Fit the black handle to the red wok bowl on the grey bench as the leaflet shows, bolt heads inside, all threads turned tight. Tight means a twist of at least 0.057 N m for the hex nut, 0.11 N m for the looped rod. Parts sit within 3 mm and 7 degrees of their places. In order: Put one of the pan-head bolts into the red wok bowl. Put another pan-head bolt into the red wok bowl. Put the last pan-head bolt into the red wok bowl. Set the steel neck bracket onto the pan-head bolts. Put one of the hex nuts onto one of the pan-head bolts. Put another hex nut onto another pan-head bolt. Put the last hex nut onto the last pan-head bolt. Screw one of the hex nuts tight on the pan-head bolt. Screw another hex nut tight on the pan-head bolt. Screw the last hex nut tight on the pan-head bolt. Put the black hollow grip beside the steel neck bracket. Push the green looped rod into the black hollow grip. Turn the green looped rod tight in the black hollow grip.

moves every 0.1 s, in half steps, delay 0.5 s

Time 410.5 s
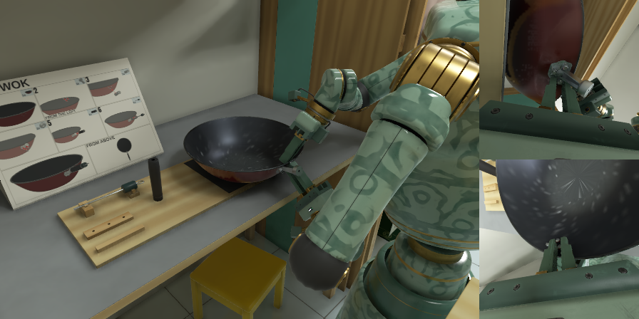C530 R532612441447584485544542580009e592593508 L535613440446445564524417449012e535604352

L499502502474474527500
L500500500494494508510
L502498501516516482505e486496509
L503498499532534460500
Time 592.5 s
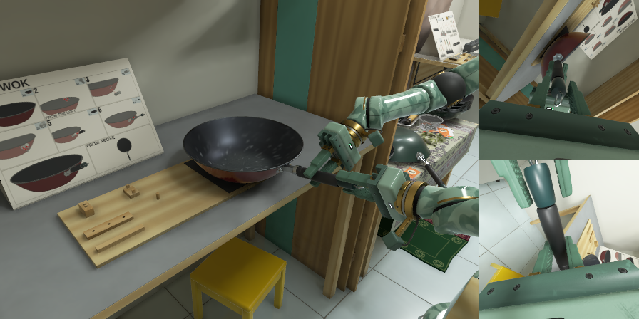C530 R543610417433552447448416483023e642578482 L558603407437524574443421476033e612553307

L500500500575472413500
L502500501577472414500
L502500501576472416500
L501500498578472412500
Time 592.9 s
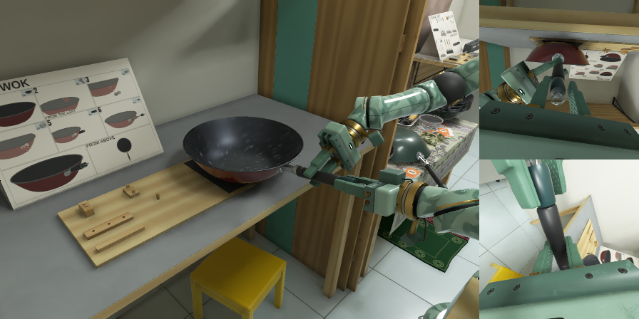C530 R543610417433552447448416483023e642578482 L558603406437524574423496436033e618561304

L501498498575474413500
L502498501575474413500
L501498503577472414500
L500500500577472414500
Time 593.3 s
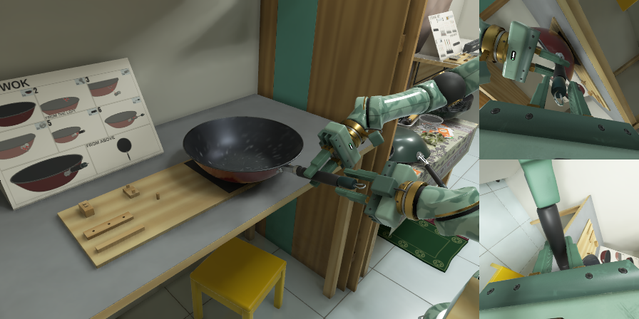C530 R543610417433552447448416483023e642578482 L558603407437523574454565440033e625570304

L501500498575472413500
L503500499575472413500
L502500501575474413500
L502500501575474413500
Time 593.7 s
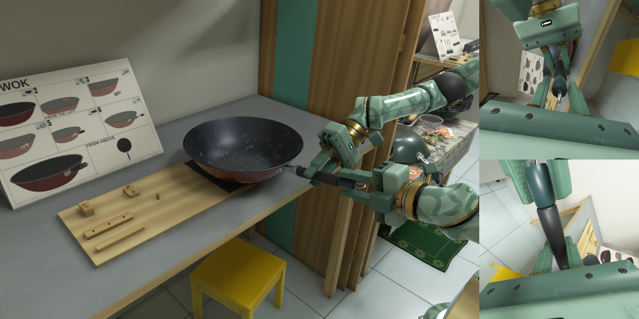C530 R543610417433552447448416483023e642578482 L558603407437523574529596494033e630576305

L502498501575472413500e521524516
L502498501575472413500
L500500500573474417500
L500500500555480439500
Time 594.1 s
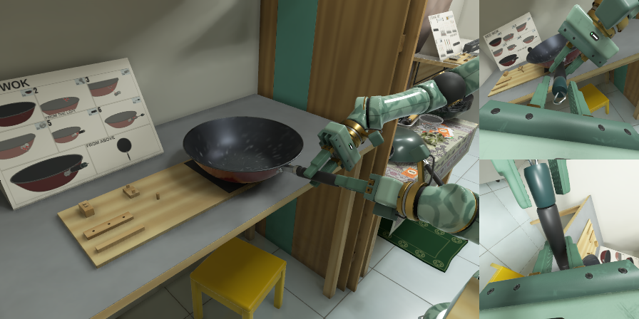C530 R543610417433552447448416483023e642578482 L558603406437523574574546549033e635582308

L502498501537486460500
L502500501527490469500
L502500501525492470500
L500500500524492472500
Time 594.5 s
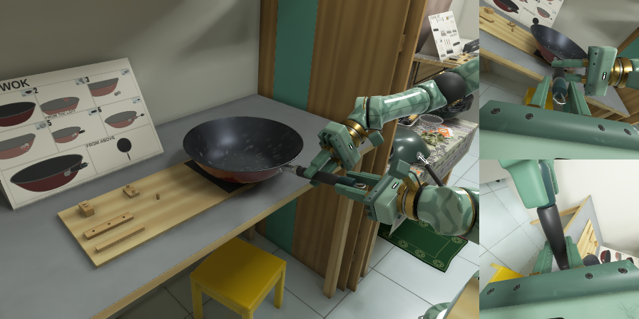C530 R543610417433552447448416483023e642578482 L558603406437523574564462567033e640587311

L500498500527490469500
L500498500546482447500
L502500501564476425500
L502500501574472415500
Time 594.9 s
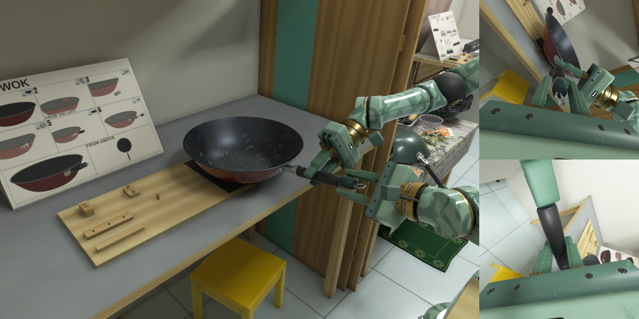C530 R543610417433552447448416483023e642578482 L558603406437523574539427556033e644591315

L502500501570474419500
L502500501546484447500
L500498500516494482500
hold
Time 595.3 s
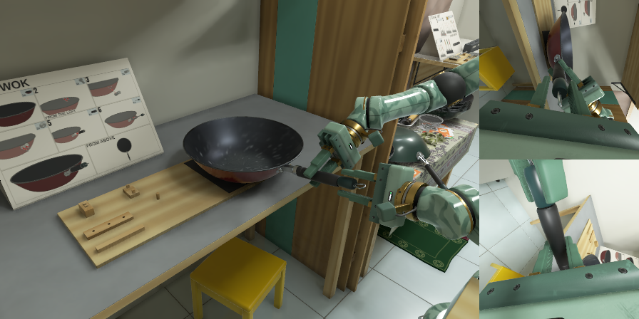C530 R543610417433552447448416483023e642578482 L558603406437523574506406534033e647595318

hold
L502498501499500502467
hold
L500500500500500500500
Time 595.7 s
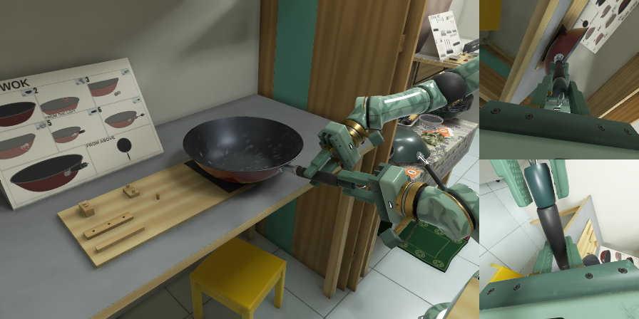C530 R543610417433552447448416483023e642578482 L558603407437523574458410493033e653600328

hold
L500500500495502506500
L500500500467510537500
L500500500440522570500
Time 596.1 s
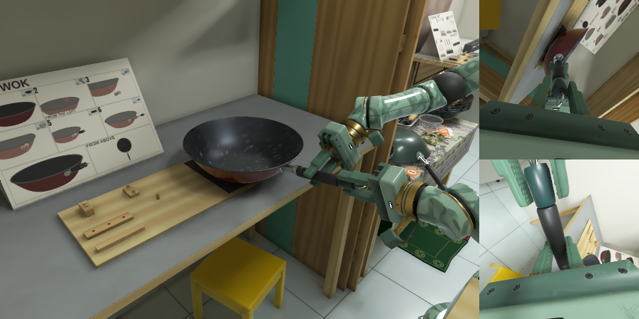C530 R543610417433552447448416483023e642578482 L558603407437523574458409493022e653601328

L500498500426526585500
L500498500425528587500
L500498500423528586500
L501500498422528588500
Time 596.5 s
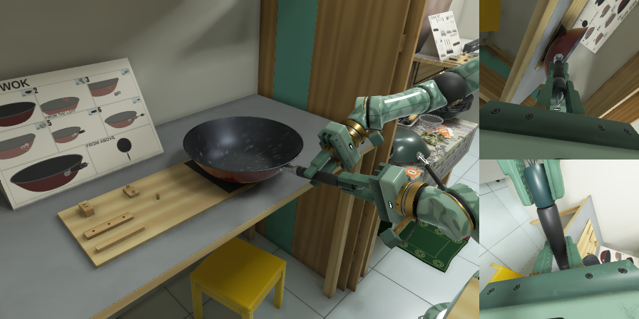C530 R543610417433552447448416483023e642578482 L558603407437523574463407497022e653600328

L501500498424528589500
L501500498425526587500
L500500500423526586500
L498498499422526588500
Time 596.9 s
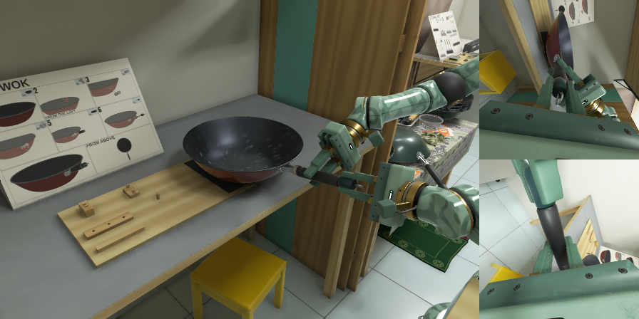C530 R543610417433552447448416483023e642578482 L558603407437523574527417548022e647595318

L498500499422526588500
L498500499422526588500
L498500499424524589500
L498498499425524587500
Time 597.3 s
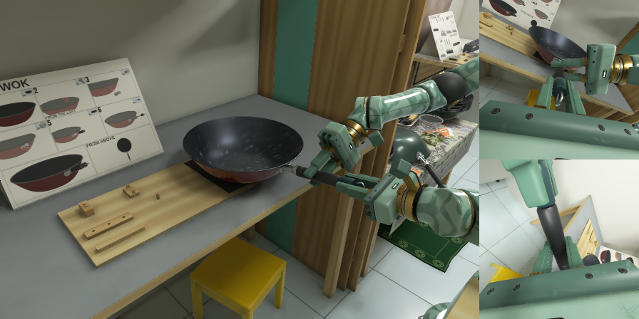C530 R543610417433552447448416483023e642578482 L558603407437522574571476567022e640587311

L500498500425524587500
L500498500425526587500
L500498500425526587500
L498498499425526587500
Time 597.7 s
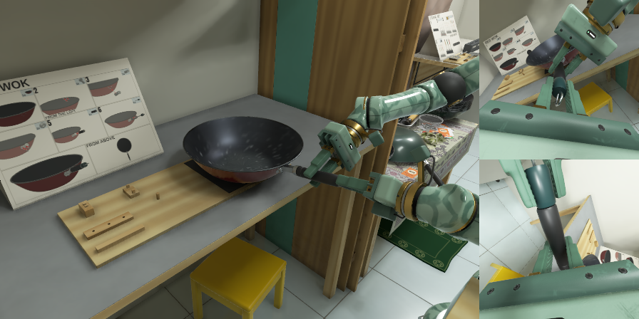C530 R543610417433552447448416483023e642578482 L558603407438523575565568534022e634581308

L500498500430524581500
L500498500437522573500
L500498500441520569500
L500500500442520567500
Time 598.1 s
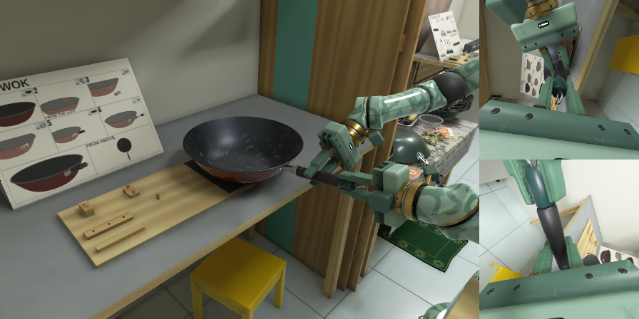C530 R543610417433552447448416483023e642578482 L558603407437524574508597476022e630576306

L500500500441520569500
L500498500442520567500e472464501
L500498500450516557500
L498498499460512547500
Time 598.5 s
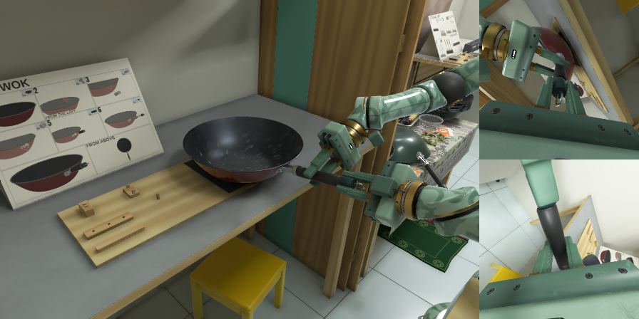C530 R543610417433552447448416483023e642578482 L558603407437523574451562439022e625570304

L498500499465510540500
L498498499465510540500
L500498500464510542500
L500498500464510542500
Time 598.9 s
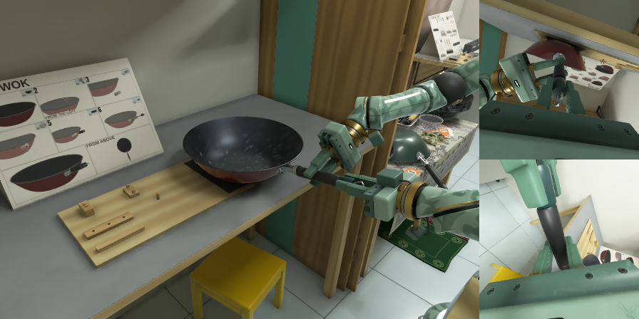C530 R543610417433552447448416483023e642578482 L558603407437523575424501436022e620564304

L500498500464510542500
L500498500465510540500
L498498499465510540500
L498498499464510542500
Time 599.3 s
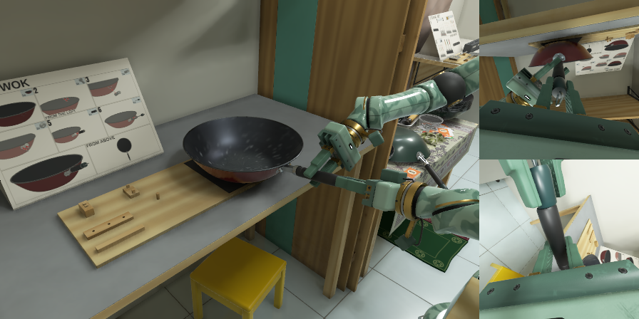C530 R543610417433552447448416483023e642578482 L558603407438523575424460449022e617560305

L498498499464510542500
L502498501512496486500
hold
hold
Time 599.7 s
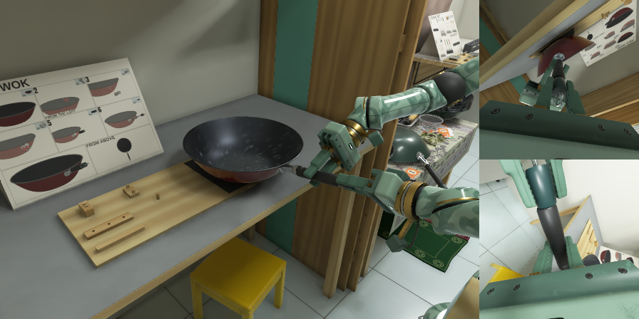C530 R543610417433552447448416483023e642578482 L558603407438523575437428470022e614556306

hold
hold
hold
R500496500
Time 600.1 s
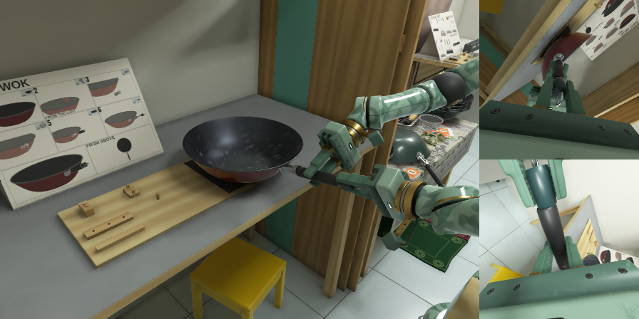C530 R543610417433552447448416483023e642578482 L558603407438524575442422477022e613554306

hold
R500496500
L502498501498502504500
L502498501495502509500
L502498501492502511500
L500498500491504513500
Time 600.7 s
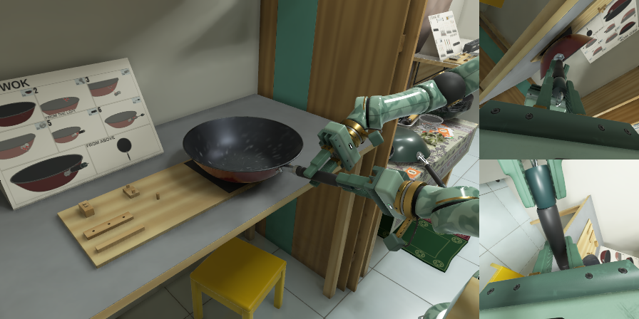C530 R543609417433552447448416483023e642578482 L558604407438524575441423476022e613555306

L501498498491504513500
L501498498492502511500
hold
L500498500498500504500
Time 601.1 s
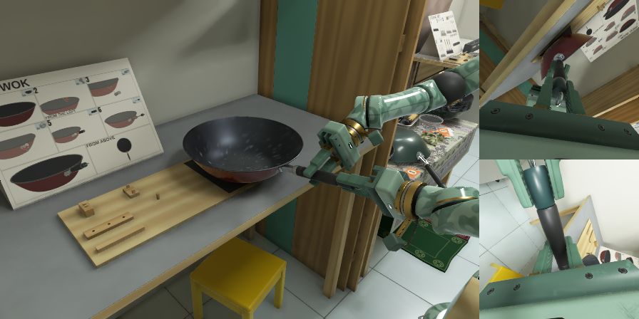C530 R543609417433552447448416483023e642578482 L558604407438524575442421477022e613555306

hold
hold
hold
hold
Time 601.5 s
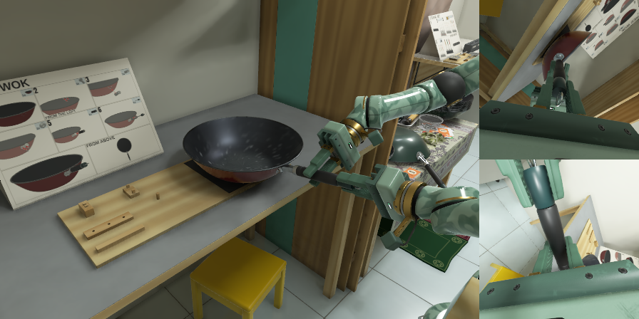C530 R543609417433552447448416483023e642578482 L558604407438524575448416484022e613554306

hold
R502498501500500500527 L500498500499500502528
hold
L503500499
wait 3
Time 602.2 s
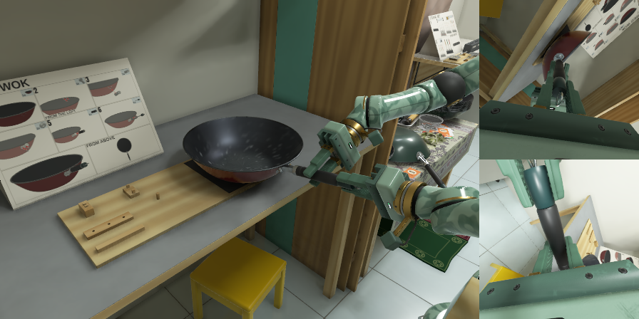C530 R543609417433552447448416483023e642578482 L558604407438524575449415485023e613554306

R504498502 L504498497
R507494504 L506496492
R513488509 L515494485
R523482517 L525490475
R529474522 L532486465
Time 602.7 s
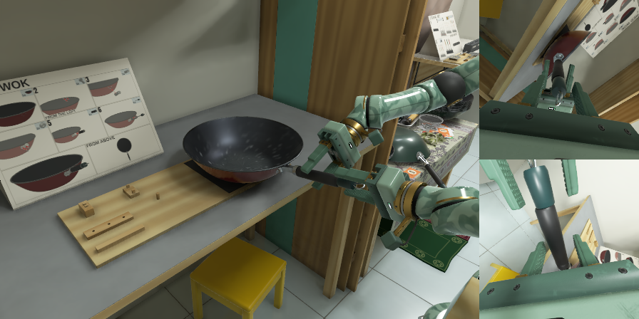C530 R543609417433552447448416483050e642578482 L558603407438524575449415485050e613554306

R533470527 L536484458
R533464527 L537478456
R531456523 L535472460
R527454521 L528472467
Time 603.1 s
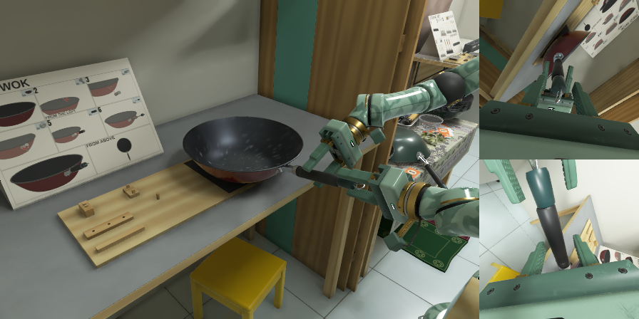C530 R545608418433552447448416483050e643579484 L559603405438524575449415485050e614553305

R525458518 L521478477
R519468515 L513486489
R512478511
R507488504
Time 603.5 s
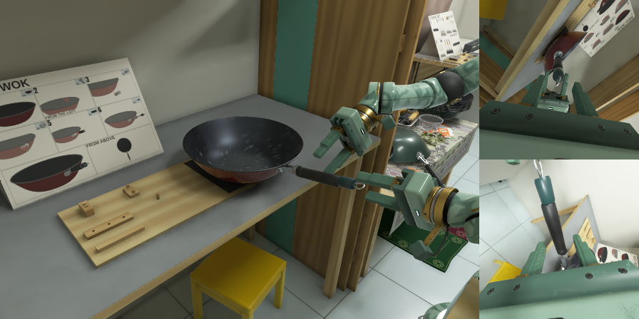C530 R551602423433552447448416483050e648581492 L566599396438524575449415485050e620549296

hold
hold
R500498500
hold
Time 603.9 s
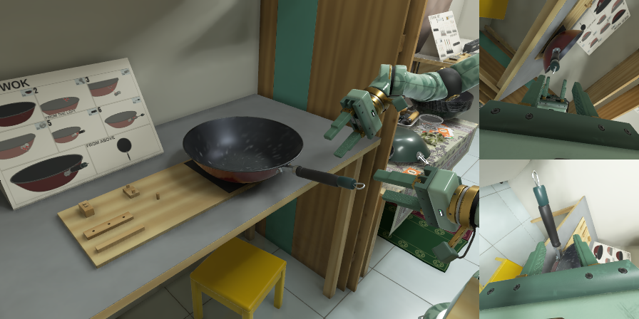C530 R557593427433552447448416483050e650580498 L571595391438524575449415485050e625546290

R498502499 L498502504
R496508495 L494508508
R491518491 L484516517
R482532486 L476524528
R476542481 L472526535e464518538
R472546476 L472520535
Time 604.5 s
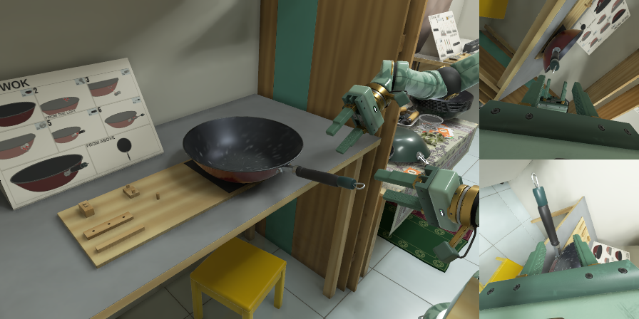C530 R557592428433552447448416483050e650579499 L571595391438524575449415485050e626546290

R471542473 L472512533
R469534473 L472510533
R470528475 L475508530
R473522479 L480506526
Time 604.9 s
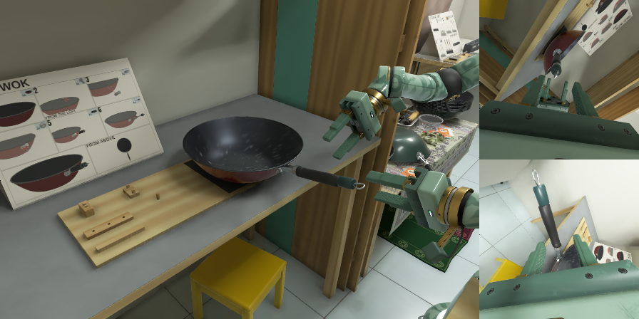C530 R555596426433552447448416483050e650580496 L568598395438524575449415485050e622549294

R479514484500500500488 L486504518500498500488
R488508489 L492504511
R494504495 L497502505500500500500
R496500498
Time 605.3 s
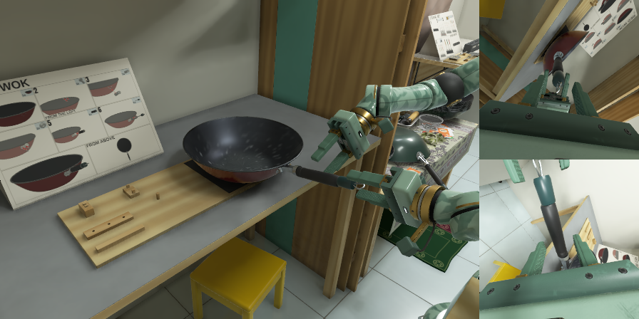C530 R549604421433552447448416483050e646581488 L562602401438523575449415485050e615552302

hold
hold
hold
hold
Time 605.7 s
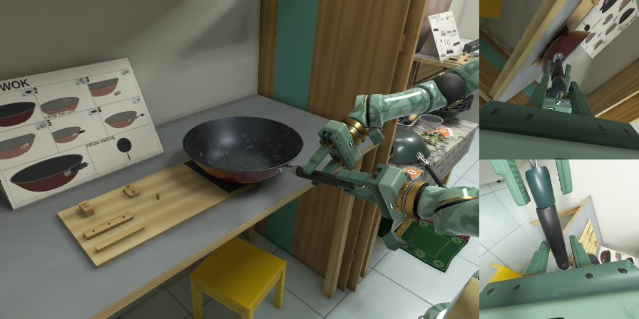C530 R544609417433552447448416483038e643579482 L558603407438523575450415485038e613553306

hold
R503500499500500500481 L500498500500500500462
L500500500
hold
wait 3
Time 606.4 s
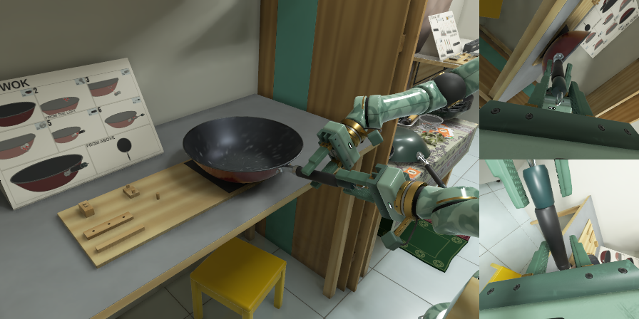C530 R543609417433552447448416483038e642579481 L558603407438523575449415485038e613553306

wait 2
L502500501506498492500
L502500501521492477500
L500498500532488465500
R502498501 L500498500534488461500
L500498500534488461500
L502500501534488461500
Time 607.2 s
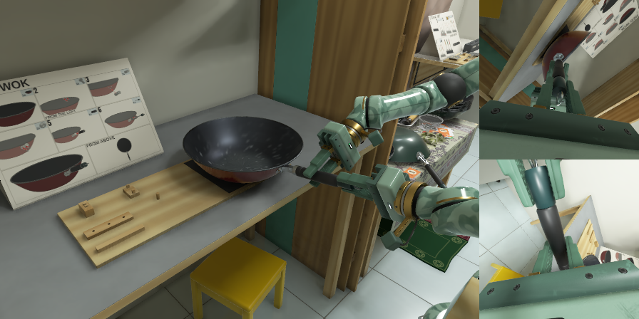C530 R543609416433552447448416483024e642579481 L558604407438524575449415485022e613553306

L502498501534488461500
L502500501534488461500
L502498501527490471500
L502498501512496486500
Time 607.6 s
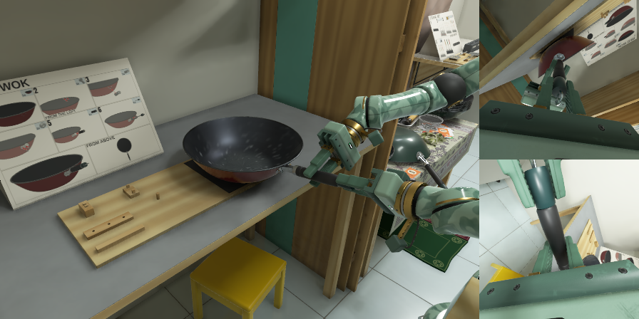C530 R543609416433552447448416483024e643579481 L558604407438524575434433467022e614556305

L500498500
hold
hold
hold
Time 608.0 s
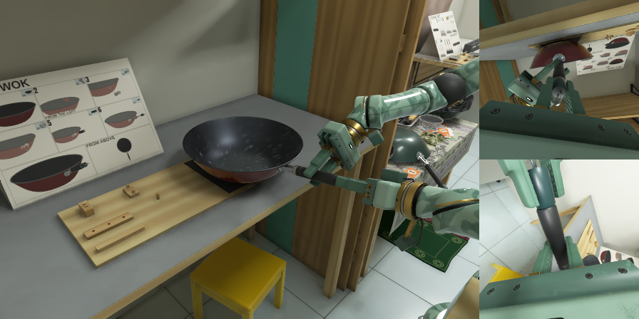C530 R543609417433552447448416483024e643579481 L558604407438524575423466447022e617560305

L502500501489504512500
L502500501480508526500
R499498502 L500498500475510530500
L500498500475510530500
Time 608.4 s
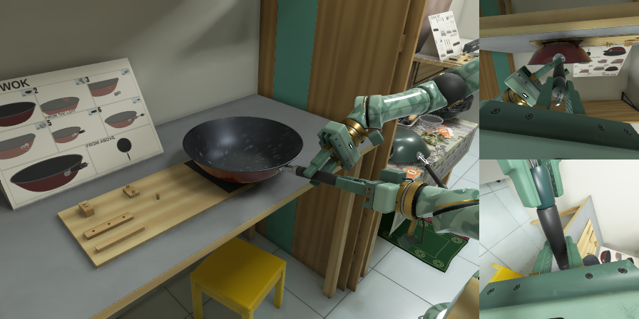C530 R543609417433552447448416483024e643579482 L558604407438524575422473443022e618561304

L502498501474510532500
L502498501475508530500
L502498501480508526500e488484505
L500498500485506519500
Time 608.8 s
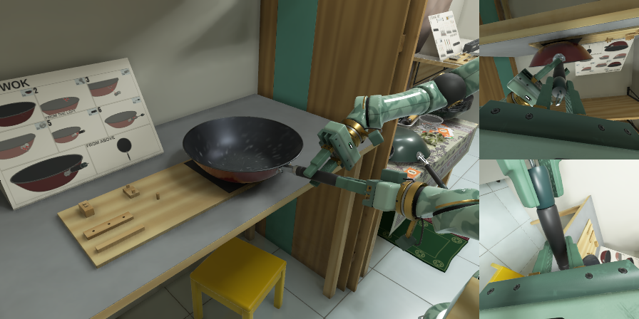C530 R543609417433552447448416483024e643579482 L558604407438523575423466446022e617560305

L500498500486504518500
R502500501 L502498501486504518500
L500498500486504518500
L500498500486504518500
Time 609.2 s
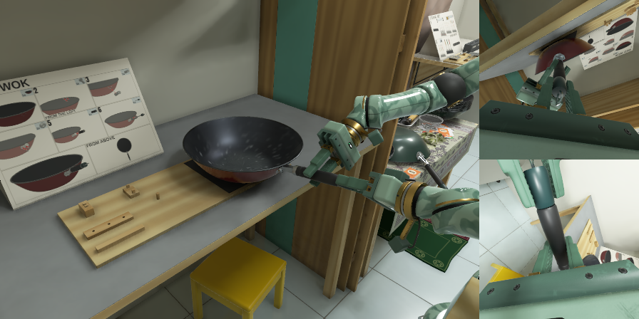C530 R543609417433552447448416483024e642579481 L558604407438524575431437463022e615557305

L500500500486504518500
L500498500487504516500
L500498500492502511500
hold
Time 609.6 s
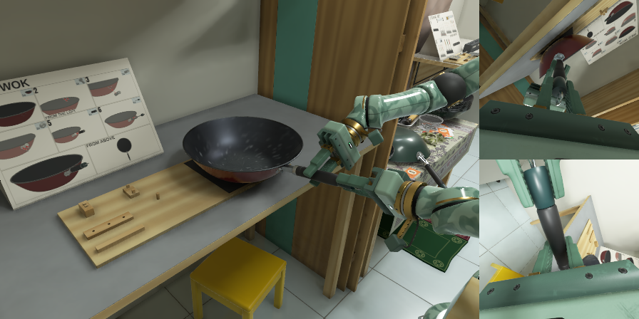C530 R543609417433552447448416483024e643579482 L558604407438524575439425473022e613555306

hold
hold
hold
R500498500500500500526 L501498498499500502528
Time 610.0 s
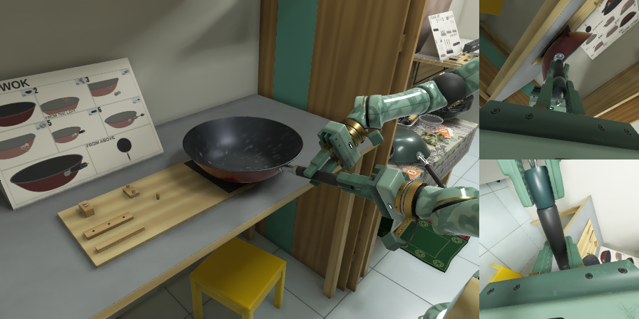C530 R543609417433552447448416483024e643579482 L558604407438524575448416483022e612553307

hold
hold
hold
hold
hold
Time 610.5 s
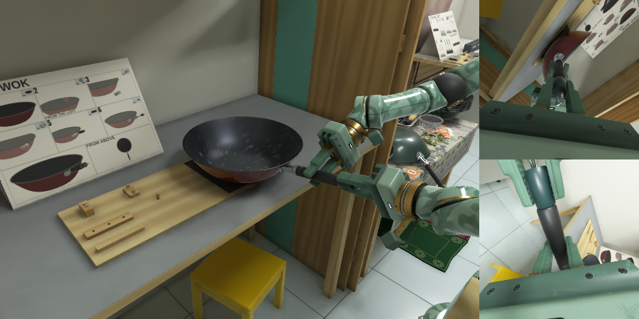C530 R543609417433552447448416483024e643579482 L558604407438524575449415485024e612553307

R504498502 L503500499
R506494505 L507498495
R514488512e508502523 L516494483
R523482517e515504533 L524490472
R532476521 L530486464
R533470527 L538484459
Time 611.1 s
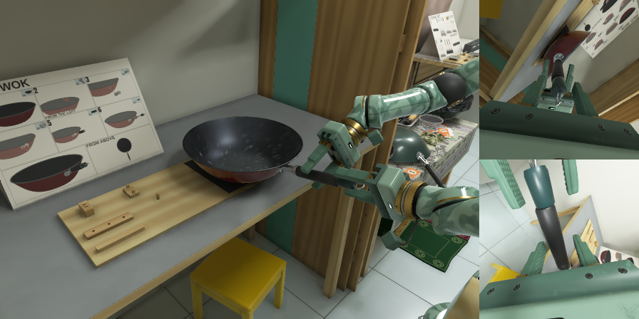C530 R543609417433552447448416483050e642579482 L558603407438524575449415485050e612553306

R533464527 L538478457
R530456525 L535472460
R529454522 L528472467
R525458518500500500500 L521478477
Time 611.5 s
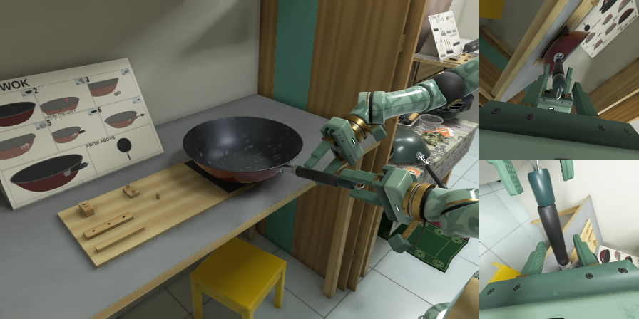C530 R545608418433552447448416483050e644579486 L560603404438524575449415485050e615552303

R518468514 L511486488
R511478510 L505494496
R506488505
R504494502
